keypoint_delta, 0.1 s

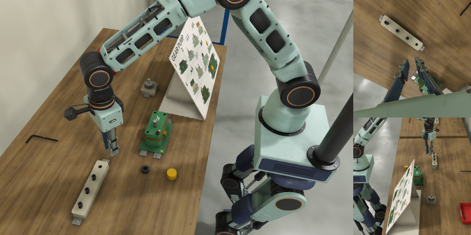R -174 682 528, -1 100 0, -61 -1 79, 22. Base. Camera 822, 3 72 69, 100 -3 0

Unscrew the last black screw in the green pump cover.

R541499532497500497507500504 B500500500
